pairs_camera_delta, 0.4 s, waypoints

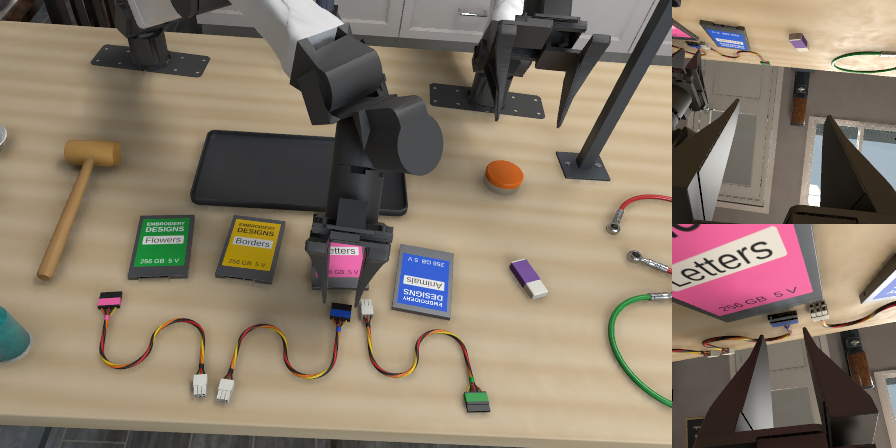R 6 82 622, -13 99 6, 99 13 -3, 33. L 250 -141 696, -15 98 -16, 98 13 -13, 75. Camera 545, 6 -66 -75

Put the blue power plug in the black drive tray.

R: position x=+0 y=+10 z=-2 rotation rx=-0.7 ry=+0.7 rz=+0.0
